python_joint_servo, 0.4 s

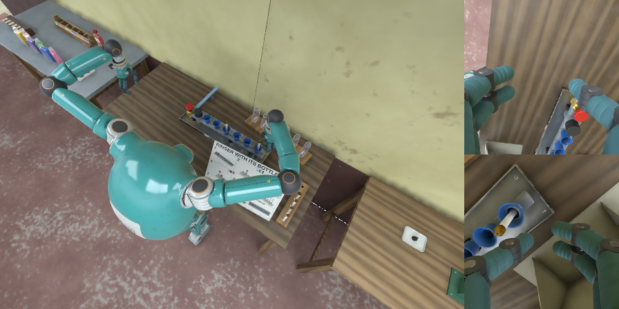R joints 96 77 -75 101 -79 89 -9, 476 -289 213, 1 0 -100, -58 -81 0, 18, tips 0 -17 145, 12 18 146, -12 19 146. L joints 87 122 -61 114 -64 97 32, 298 470 315, 0 0 -100, 97 24 0, 56, tips 0 37 145, 12 -36 147, -12 -36 147. Torso joints 469. Base. Camera -142 -476 1219, 41 26 -88, 58 -81 3
right.servo_j([1.672, 1.341, -1.303, 1.760, -1.376, 1.551, -0.159])
right.gripper.move(0.018)
right.move_thumb(0.000, -0.017, 0.145)
right.move_index(0.012, 0.018, 0.146)
right.move_middle(-0.012, 0.019, 0.146)
left.servo_j([1.517, 2.123, -1.066, 1.997, -1.118, 1.693, 0.555])
left.gripper.move(0.056)
left.move_thumb(0.000, 0.037, 0.145)
left.move_index(0.012, -0.036, 0.147)
left.move_middle(-0.012, -0.036, 0.147)
torso.move(0.469)
base.move(0.000, 0.000, 0.000)

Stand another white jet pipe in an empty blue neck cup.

right.servo_j([1.578, 1.579, -1.265, 1.790, -1.349, 1.547, -0.589])
right.gripper.move(0.022)
right.move_thumb(0.000, -0.020, 0.146)
right.move_index(0.012, 0.019, 0.147)
right.move_middle(-0.012, 0.019, 0.147)
left.servo_j([1.516, 2.122, -1.066, 1.997, -1.119, 1.694, 0.556])
left.move_index(0.012, -0.036, 0.146)
left.move_middle(-0.012, -0.036, 0.146)
